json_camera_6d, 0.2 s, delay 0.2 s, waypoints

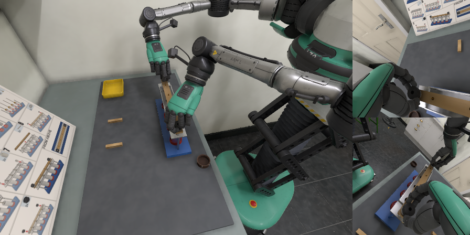R -54 -173 725, 0 70 71, 39 66 -65, 23, tips 14 28 124, 23 67 125, 6 66 124, -9 40 62, -21 39 56. L 6 19 531, 1 71 70, 61 -56 56, 23, tips 15 -27 124, 24 -64 125, 6 -65 125, -10 -40 63, -21 -39 57. Base. Camera 551, 0 -70 -71
{"right": {"position": [-0.054, -0.173, 0.725], "rotation": [0.921, -0.281, 0.271, 0.390, 0.655, -0.647], "gripper": 0.023, "thumb": [0.014, 0.028, 0.124], "index": [0.023, 0.067, 0.125], "middle": [0.006, 0.066, 0.124], "ring": [-0.009, 0.040, 0.062], "little": [-0.021, 0.039, 0.056]}, "left": {"position": [0.006, 0.019, 0.531], "rotation": [-0.790, -0.426, 0.441, 0.613, -0.561, 0.556], "gripper": 0.023, "thumb": [0.015, -0.027, 0.124], "index": [0.024, -0.064, 0.125], "middle": [0.006, -0.065, 0.125], "ring": [-0.010, -0.040, 0.063], "little": [-0.021, -0.039, 0.057]}, "base": [0.000, 0.000, 0.000]}

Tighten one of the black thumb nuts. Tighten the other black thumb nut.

{"right": {"position": [-0.052, -0.173, 0.724], "rotation": [0.996, 0.062, -0.062, -0.088, 0.706, -0.703], "gripper": 0.009, "thumb": [0.016, 0.041, 0.121], "index": [0.023, 0.062, 0.123], "middle": [0.006, 0.061, 0.122], "ring": [-0.010, 0.040, 0.061], "little": [-0.021, 0.039, 0.055]}, "left": {"position": [0.006, 0.018, 0.531], "rotation": [-0.409, -0.642, 0.648, 0.912, -0.297, 0.282], "gripper": 0.009, "thumb": [0.016, -0.041, 0.120], "index": [0.023, -0.059, 0.124], "middle": [0.006, -0.060, 0.123], "ring": [-0.010, -0.041, 0.060], "little": [-0.020, -0.039, 0.054]}, "base": [0.000, 0.000, -0.001]}
